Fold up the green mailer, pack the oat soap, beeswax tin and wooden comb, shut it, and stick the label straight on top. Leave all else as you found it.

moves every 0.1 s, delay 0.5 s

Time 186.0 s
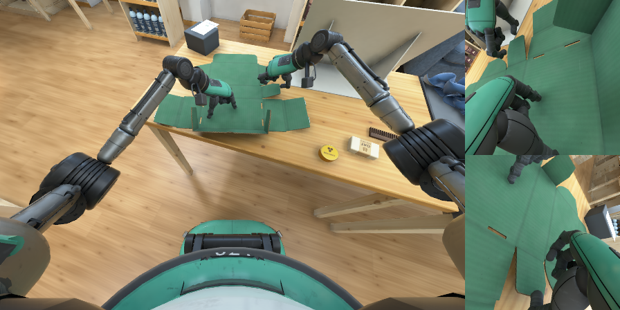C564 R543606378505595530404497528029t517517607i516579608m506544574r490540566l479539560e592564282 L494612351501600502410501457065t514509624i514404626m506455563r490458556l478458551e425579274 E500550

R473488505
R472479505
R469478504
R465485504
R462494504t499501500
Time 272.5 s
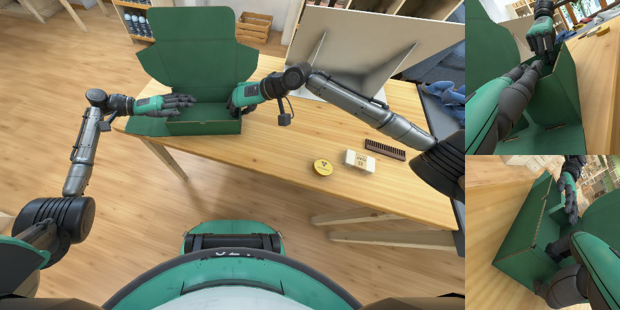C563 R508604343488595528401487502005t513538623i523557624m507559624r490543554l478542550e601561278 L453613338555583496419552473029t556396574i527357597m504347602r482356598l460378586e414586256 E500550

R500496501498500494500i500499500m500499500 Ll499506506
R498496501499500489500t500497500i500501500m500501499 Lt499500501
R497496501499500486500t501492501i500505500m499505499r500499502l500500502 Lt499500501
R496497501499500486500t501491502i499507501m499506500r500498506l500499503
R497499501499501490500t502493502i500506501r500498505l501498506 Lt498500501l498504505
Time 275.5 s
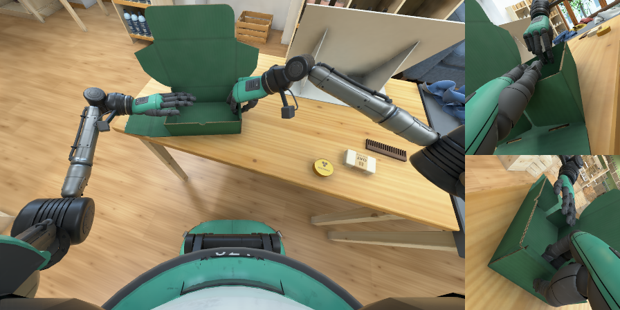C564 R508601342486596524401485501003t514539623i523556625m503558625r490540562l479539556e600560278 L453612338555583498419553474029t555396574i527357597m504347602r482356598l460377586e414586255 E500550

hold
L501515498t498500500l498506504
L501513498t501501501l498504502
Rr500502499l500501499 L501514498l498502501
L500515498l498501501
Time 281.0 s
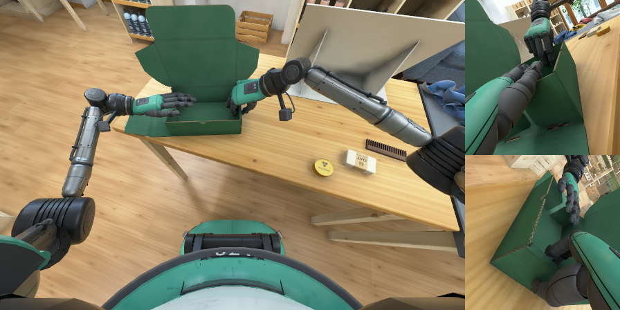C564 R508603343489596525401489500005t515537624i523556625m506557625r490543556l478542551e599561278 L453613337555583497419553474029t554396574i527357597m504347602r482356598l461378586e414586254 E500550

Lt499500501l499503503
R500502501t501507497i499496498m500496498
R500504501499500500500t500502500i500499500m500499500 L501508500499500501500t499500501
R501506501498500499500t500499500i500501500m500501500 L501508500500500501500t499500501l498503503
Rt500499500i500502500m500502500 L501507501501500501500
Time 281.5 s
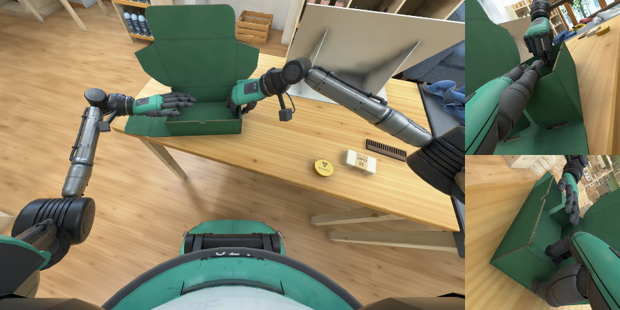C564 R508603343489596526401489499005t515537624i523556625m506557625r490543556l478542551e599561278 L453613337555583497419553474029t556396574i527357597m504347602r482356598l461377585e414586254 E500550

R501505501t500498500i500502500m500502500 L501507501501501500500t499501501l499502503
Rt500498500i500502500m500502500 L501507501t500501502
Rt500497500i500502500m500503500 L501507500499500500500t499501502l500500501
Rm500502500 Ll501501501
Rm499500500 Lt499501502l501501501
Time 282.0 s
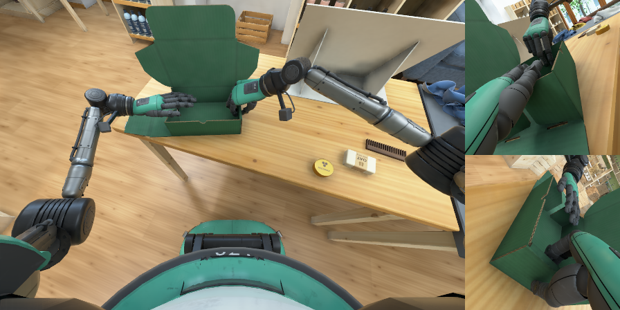C564 R508603343489596525401489500008t515535625i524557626m506559625r490544556l478542551e599561278 L453613338555584499419553475029t556396574i527357597m504347602r482356598l460379587e414586254 E500550

Rm500499500 Ll501500499
Ll501500500
Lt500501502
hold
Ll500500501
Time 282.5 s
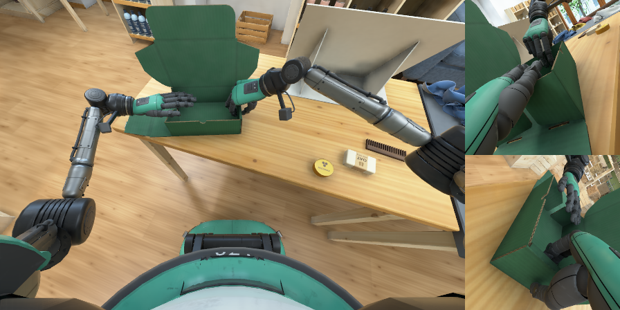C564 R508603343489596525401489499014t515532624i523560626m506562625r490544556l478542551e599561279 L453613338555583501419554476029t555396574i527357597m504347602r482356598l460378587e415587254 E500550

R500504501t500499500i500502500m500501500 L501507500500500501500t500502502
R500502501t501500500i500501500m499500500 L501506501501500501500l500501500
R499500501t500498500i500504500m500503500r500500503l500498503 L501505501l499502502
R499498501r500497507l500499503 L501505500501500500500t500501502
Rr500495508l501498506 L500504500l499499499
R499498500r500498506l501500504 L500504499t500501503
Rl500500503
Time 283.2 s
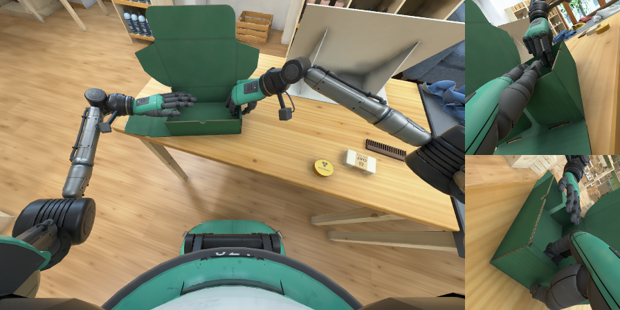C564 R508603343490596525401489500015t515531624i523561626m506561625r490544556l478542551e599561279 L453613338555584501419553476029t554396574i527357597m504347602r482356598l461377585e415587254 E500550

Rr500500502l500500502 Lt499501502l501500500
Rr500500502
hold
Rl500500501 Lt498500501
hold
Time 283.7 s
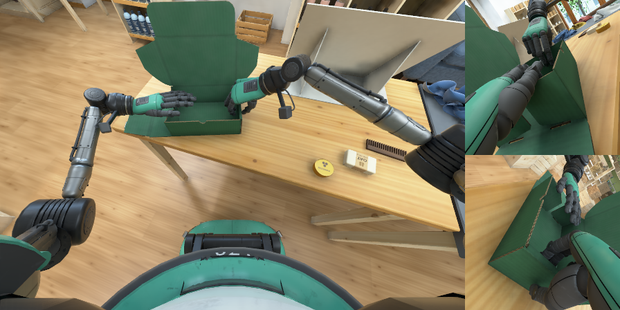C564 R508602343490597524401489500019t515530624i523564626m506564625r490540564l478540557e599560279 L453613338555584502419554477030t556397575i527357597m504347602r482356598l460377585e415587254 E500550

Lt498500501
Rl501499501 Lt498500501l500501501
hold
R500500499 Lt498500501
R500500498
hold
R500500500
Lt499500501
hold
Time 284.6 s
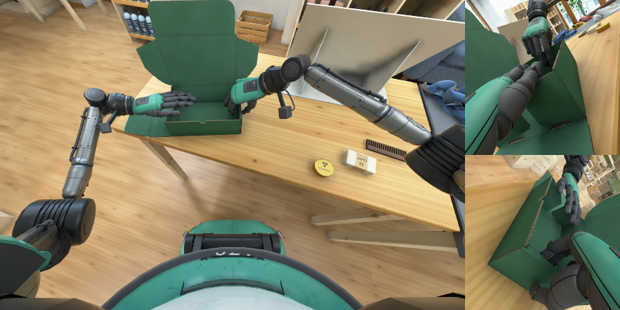C564 R508602343490597524401489500019t515530624i523564626m506564625r490540566l479539559e599560279 L453613338555584502419554477029t554396575i527357597m504347602r482356598l460377585e415587254 E500550

Rt500502500i500498500m500499500 Lt498500501
R501502501t500503500 Lt497499501
R502505501t501507498i500496499m500497499r500500498l500500499 Lt496499501
R502507500t500501500i500499500m501500500r499500500l500500501
R502508500t500503499i500498499m500498499r500500499l500500499 Lt499501501
R501510500t500506499i499496499m500496499r500500498l500501498
R501512500t501510497i499494498m499495498r500500497l501500497
R502514500r500500497l501501497 Lt499500501
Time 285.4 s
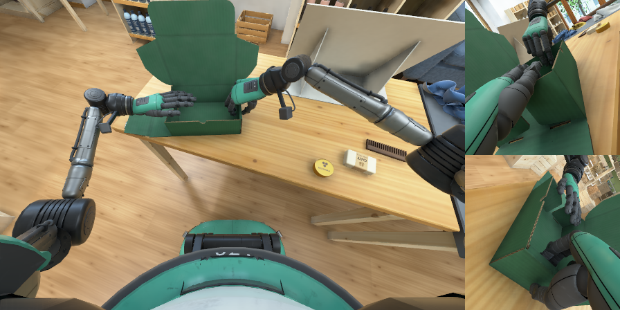C564 R508603342490597524401489500016t515532624i523563626m506563625r490540566l479539560e599560278 L453613338555584502419554477028t553395574i527357597m504347602r482356598l460377585e415587254 E500550

R503516500i500497499m500497499r500501497 Lt498500501
R503516499i500497499l501500498
Rr500501498l500500498
Rr500501498l500500498 Ll501500501
hold
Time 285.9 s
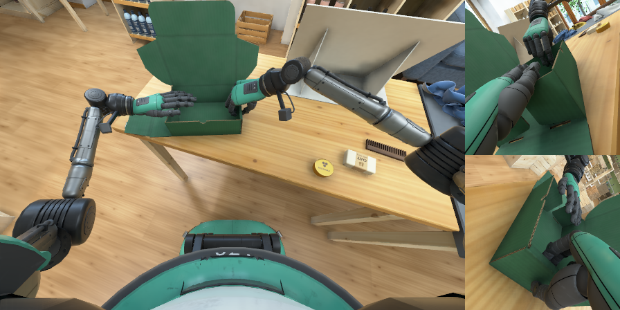C564 R508603343489596525401489499010t515535624i523559624m506560624r490542562l479540557e599561278 L453613339555584502419554477028t551395574i527357597m504347602r482356598l460377585e415587254 E500550

Rl500501498
Ll500501501
Ll500502502
Rt502515495i499494498m499494498r500498499l500501499 Lt500500501l499502502
R503513499t503526489i498488496m499489495 Ll499501501
R503512499t504534484i497484494m499485493
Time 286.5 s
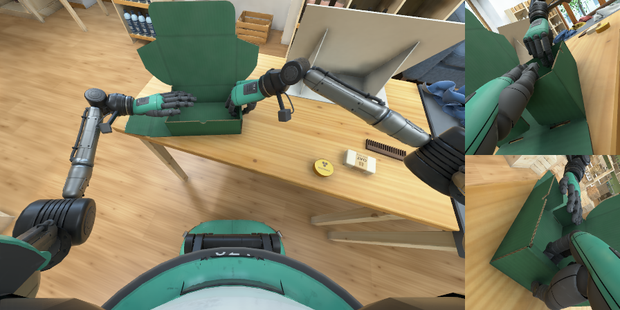C564 R508604343489596526401489499010t515535623i524559624m506560624r490546559l479540554e599561279 L453613339555584502419554477028t549394574i527357597m504347602r482356598l461376584e415587254 E500550

R503511499t505534483
R503510499t505534483i498484494 Lt501501500
R503509499m499486493l500500499 Lt502501500l498500499
R503509499498501501500
Rt505534482i497487494 Lt503501500l498500499
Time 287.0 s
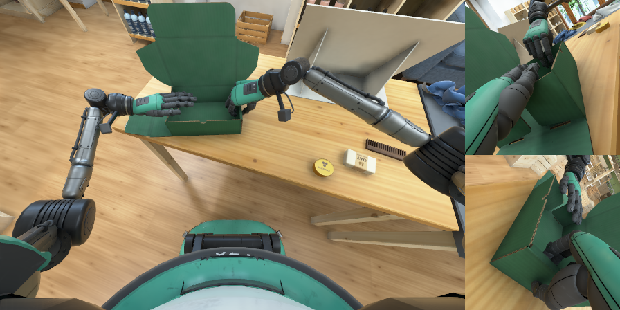C564 R508604343490596525401490499009t515535623i523559624m506560624r490545558l478542552e599561279 L453613339555584503419554478028t549394575i527357597m504347602r482356598l461378586e415587254 E500550

Ll498500498
hold
Lt501500500l499499498
Ll499499497
Ll499499497
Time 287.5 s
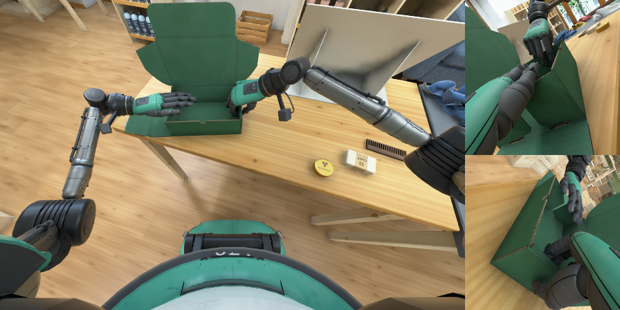C564 R508604343490596525401490499004t515536623i524555624m505556623r490545558l478542551e599561278 L453612339555584503419554478028t550395574i527357597m504347602r482356598l461378586e415587254 E500550

Ll499499497
Ll499499496
Ll498498495
Lt501501501l499498495
Ll499499497
Ll500499500
Ll501501503
Lt500502502l501502504
Rt505532484m501490495r500499499 Ll501502503
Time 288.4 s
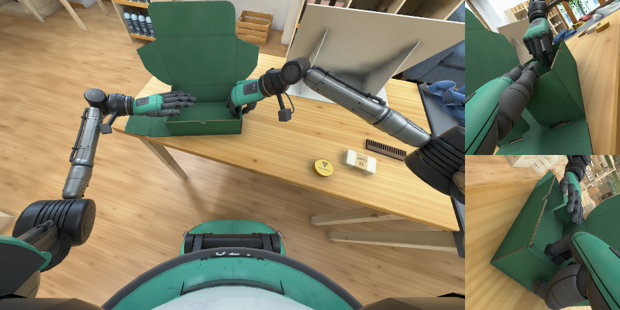C564 R508604343490596526401490499004t515536623i524555624m504556623r490545559l478542551e599561278 L453613338555584503419554477027t551394573i527357597m504347602r482356598l459376583e415587254 E500550

Rt504525489i497492497m501493497 L501505499t500501502
Rt503520492i498495498m501496498 L501506499499501500500l501501502
R503511500t502517494i498497499m501498499 L501507499498501500500
R502513500t502514495i499497499m501498499 L501508499497500500500l501502503
R502515500t502513496i500498499m501499499 Ll500503504
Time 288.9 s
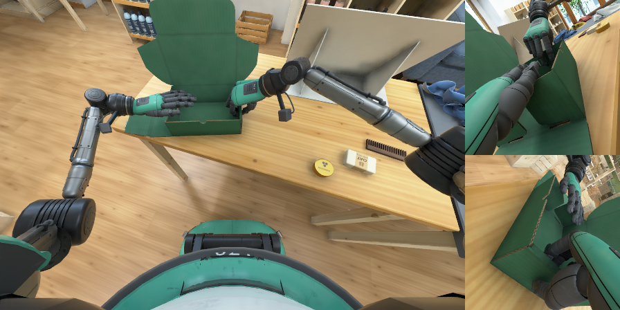C564 R508604343490596526401490499003t515536623i524554623m504556623r489545559l478542551e599561278 L453613338555584502419554477028t551395574i527357597m504347602r482356598l459375582e415587254 E500550

R502518500t502512496i500499499m500499499 L501508499
R503520500t502511496 Ll499503504
R503522499t501511497 Ll499502502
Rt501510497i500499500m500499500
Ll499503503
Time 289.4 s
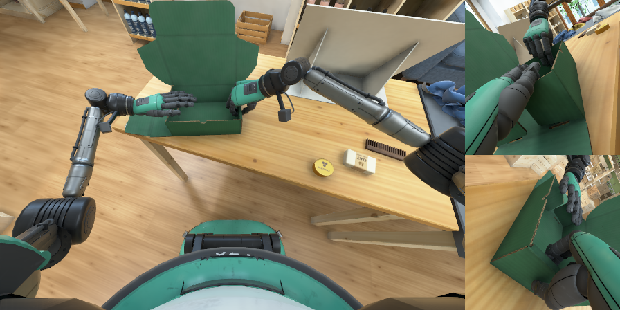C564 R508604343490596526401490499005t515536623i522555624m506557623r489546559l478542551e599561279 L453613339555583501419554476028t551395574i527357597m504347602r482356598l461376584e415587255 E500550

hold
Rt501510497i501500500m499500500
Lt502501500
Ll499500499
Ri499500500 Ll499500498
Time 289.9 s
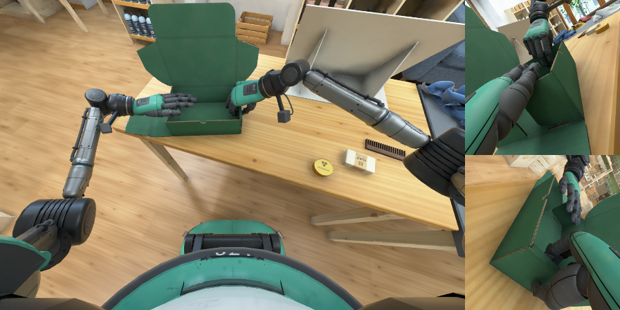C564 R508604344489596527401489499007t515535624i523556624m506557623r489545558l478542551e599562279 L453613339555584502419554477028t550395575i527357597m504347602r482356598l461378587e415587255 E500550

R503523499m501500500 Ll499499498
R504524499496500498500 Lt501500500l498499497
R504525499 Ll498499497
R504526499496501497500 Ll498498496
R504527499496501497500r500499499 Lt502501500l498498495
R504528499496501497500 Ll498497494
R505528499496500497500r500499499 Ll499497494
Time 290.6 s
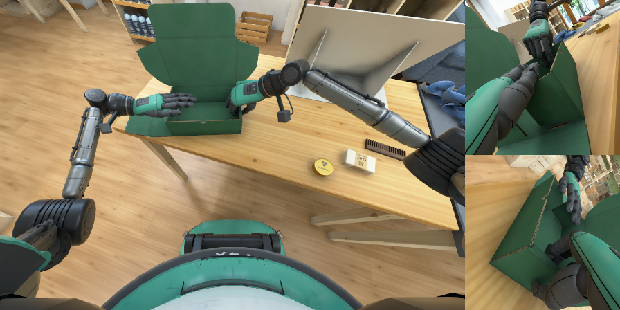C564 R508604344490596527401489499007t515535624i523556624m506557623r489545558l478542551e599561279 L453613339555584502419554477028t550395575i527357597m504347602r482356598l461379588e415587255 E500550

Lt502501501l499498495
Rr500499499 Ll499497494
R505528499495501500500 Ll499497494
Ll499498494
Ll499498494
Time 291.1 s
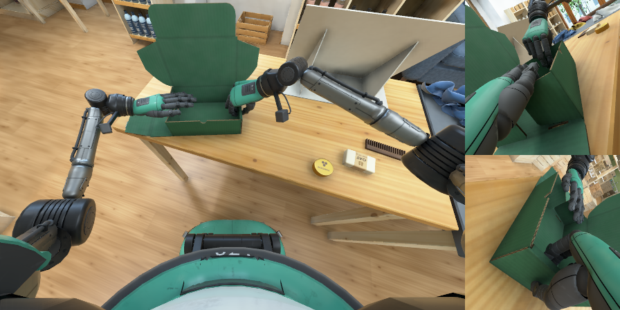C563 R508604344493596528400493499007t515534624i522556624m506557623r489545557l478542551e598561280 L453613339555584502419554477027t549394574i527357597m504347602r482356598l459376584e415587255 E500550

Ll499498495
Ll500501501
Ll501504507
Lt501502502
R500503503499500500500 L500502503l501503505
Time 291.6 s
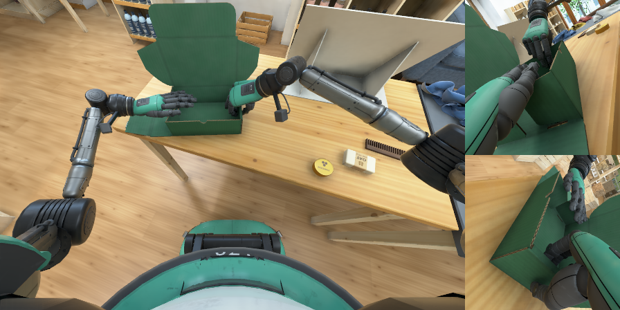C563 R508604344494596528400494499008t515533624i522556624m506557623r489544556l478542550e598561280 L453613339555584501419554476027t549394573i527357597m504347602r482356598l459373579e415587255 E500550

Lt501502503l501501503
Ll501501502
R500503500i500498500m500499500r500499500 Lt501501502
Ll500502503
Lt499500500l500502503
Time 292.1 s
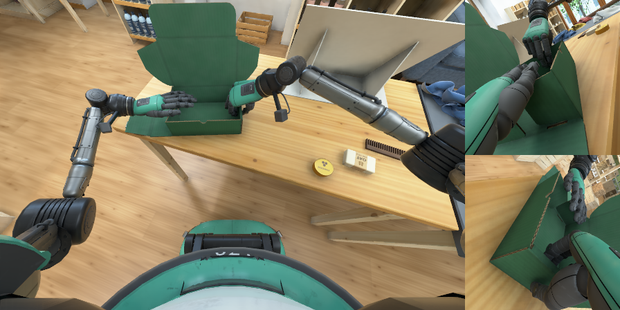C564 R508604344496596528400496499007t515534624i522556624m506557623r489544556l478542550e598560280 L453613338555583499419553476027t549394574i527357597m504347602r482356598l459376582e415586255 E500550

Lt499500500l500503503
Ri500499499 Ll500502502
Ll500502502
hold
R500504500499500501500t502519493i499495498m499495497r500499501l501500501 Lt500499500l500501501
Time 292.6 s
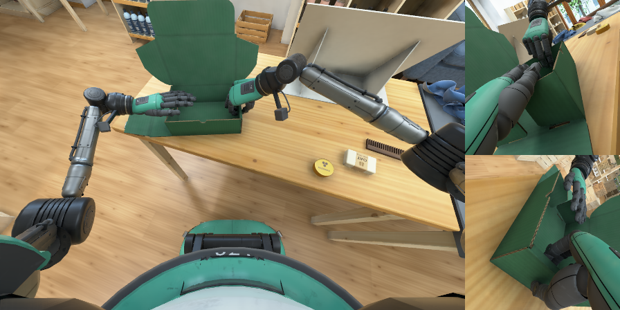C564 R508604344495596528400495499007t516535624i523556624m506557624r489544556l478542550e597560280 L453612338555584500419553476029t552396576i527357597m504347602r482356598l460376584e414586254 E500550

R501506500498500503500t503530486i498489495m499489494 Lt500499499
R502508499497501505500t504536482i498486494m499487493
R503510499496501505500t505536481r500499500 Lt500500499l499500500
R504511499496501504500t505537481 L501504500
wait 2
Lt500500501l501500500
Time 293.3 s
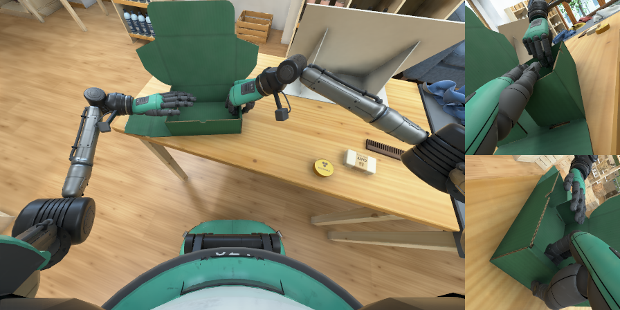C564 R508604344494596528400494498005t515535624i522554623m506555623r489544556l478542551e598561279 L453613338555584500419553476028t552395575i527357597m504347602r482356598l460378586e414586254 E500550

hold
Lt500501501
hold
L501502500
L501491500
L500477499t500500501
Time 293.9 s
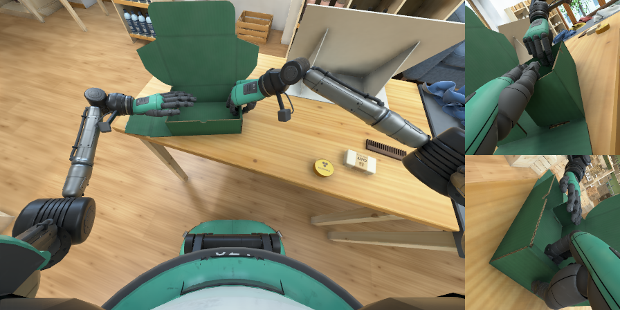C564 R508604344490596527401490499004t515535624i523553623m506555623r489545557l478542551e599561278 L453613338555584500419553476028t551395574i527357597m504347602r482356598l460377585e415586255 E500550

L498466500501500501500t501500501l499500501
L494464501503500502500t502500500
L487464502506500504500t504501499
L482465502509500507500l500500499
L479465502512500508500l500499498
